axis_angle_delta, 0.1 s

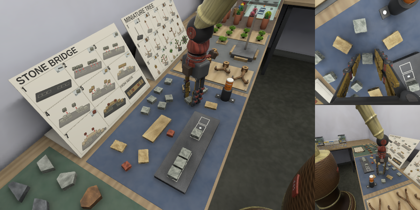R 590 -190 25, 1 0 -100, -91 41 -1, 43. Base. Camera 397 365 545, 39 -60 -70, -86 -51 -4

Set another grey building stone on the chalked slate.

position: 0.0 0.0 0.0; rotation: -0.55 -0.83 -0.05 0.1; gripper: 2.3
base: 0.0 0.0 0.0
